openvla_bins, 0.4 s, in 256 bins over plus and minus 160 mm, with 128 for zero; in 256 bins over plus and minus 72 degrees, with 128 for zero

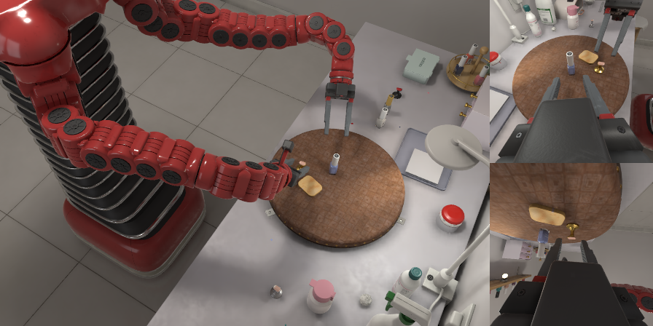R 151 8 1309, 43 -15 89, -83 -46 33, 38. L 267 -92 1345, -10 99 -4, -99 -9 6, 46. Camera 1129, 0 -58 -82

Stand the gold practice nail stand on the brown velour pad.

116 133 102 128 128 128 120 128 128 128 128 128 128 146
